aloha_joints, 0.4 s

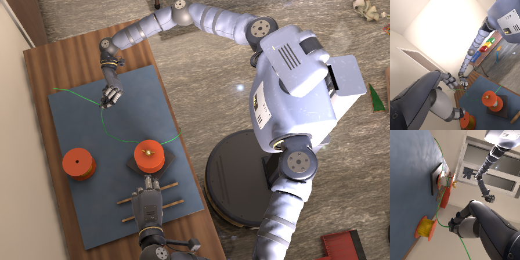R joints 67 42 -81 56 -19 68 9, 650 -181 956, 64 67 -38, -68 72 14, 0, tips 14 41 125, 23 49 125, 6 49 126, -10 43 56, -22 42 51. L joints 80 61 -49 86 139 -85 -63, 499 246 1230, 13 -48 -87, 11 88 -47, 55, tips 15 -12 124, 24 -82 125, 7 -82 125, -10 -40 66, -21 -39 60. Torso joints 713. Base. Camera 429 506 2355, -7 -36 -93, -99 15 1
[1.390, 1.062, -0.857, 1.493, 2.428, -1.481, -1.101, 0.58, 0.015, -0.012, 0.124, 0.024, -0.082, 0.125, 0.007, -0.082, 0.125, -0.010, -0.040, 0.066, -0.021, -0.039, 0.060, 1.165, 0.740, -1.413, 0.971, -0.323, 1.192, 0.156, 0.00, 0.014, 0.041, 0.125, 0.023, 0.049, 0.125, 0.006, 0.049, 0.126, -0.010, 0.043, 0.056, -0.022, 0.042, 0.051, 0.713, 0.000, 0.000, 0.000]

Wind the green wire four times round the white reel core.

[1.391, 1.062, -0.857, 1.497, 2.427, -1.478, -1.098, 0.58, 0.015, -0.012, 0.124, 0.024, -0.082, 0.125, 0.006, -0.083, 0.125, -0.010, -0.040, 0.066, -0.021, -0.039, 0.060, 1.210, 0.618, -1.451, 0.926, -0.373, 1.039, 0.279, 0.00, 0.017, 0.063, 0.117, 0.020, 0.039, 0.121, 0.005, 0.039, 0.121, -0.010, 0.044, 0.056, -0.021, 0.041, 0.051, 0.713, 0.000, 0.000, 0.000]
